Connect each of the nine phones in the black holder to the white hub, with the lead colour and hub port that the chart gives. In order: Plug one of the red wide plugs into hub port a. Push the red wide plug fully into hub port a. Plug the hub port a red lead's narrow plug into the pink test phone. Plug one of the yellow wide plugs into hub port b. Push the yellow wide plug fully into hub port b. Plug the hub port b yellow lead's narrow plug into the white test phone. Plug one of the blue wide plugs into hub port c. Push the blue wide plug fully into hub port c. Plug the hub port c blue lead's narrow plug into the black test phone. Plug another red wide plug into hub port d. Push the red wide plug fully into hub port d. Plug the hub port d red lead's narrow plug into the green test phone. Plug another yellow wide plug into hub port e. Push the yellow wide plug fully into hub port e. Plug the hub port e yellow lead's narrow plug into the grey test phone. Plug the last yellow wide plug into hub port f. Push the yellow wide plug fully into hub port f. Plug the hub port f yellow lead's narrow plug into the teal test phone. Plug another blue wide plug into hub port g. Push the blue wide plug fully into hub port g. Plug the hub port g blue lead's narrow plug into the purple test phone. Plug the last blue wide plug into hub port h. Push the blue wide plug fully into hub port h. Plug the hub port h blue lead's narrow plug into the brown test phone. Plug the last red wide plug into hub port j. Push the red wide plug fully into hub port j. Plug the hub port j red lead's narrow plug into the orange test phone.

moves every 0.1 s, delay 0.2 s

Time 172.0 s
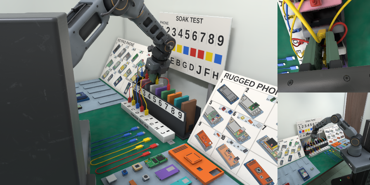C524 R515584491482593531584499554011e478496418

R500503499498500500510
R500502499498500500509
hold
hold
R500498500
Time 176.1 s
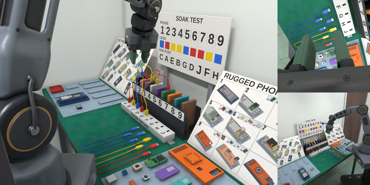C524 R498548440488594532593500535032e461472356

hold
hold
hold
hold
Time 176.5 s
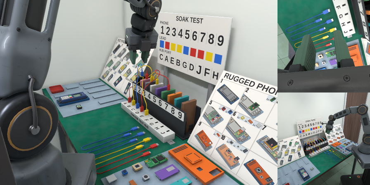C524 R498548439488594532594500535032e461472356

hold
R502506498498497497506
R503513495497494493500
R505519493495492489500
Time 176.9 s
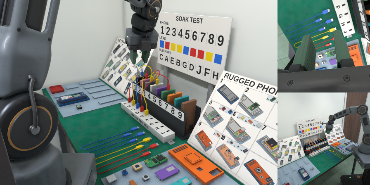C524 R499549439489594531593499536032e461472357

R506523492493490487500
R507525492492488486500
R506525492493488486500
R506523492493488486500
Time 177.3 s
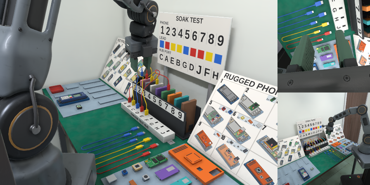C524 R501557436500597523587488548038e461473359

R506522492493488486500
R506522493493488486500
R505522493493488486500
R505521494493487486500
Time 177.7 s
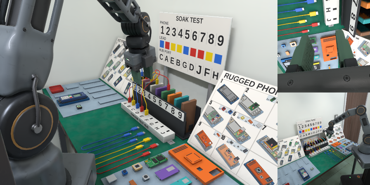C524 R504567433516597515573478564038e461474362

R505521495493487486500
R504521495493487487500
R504519495493487487500
R504519496493487486500
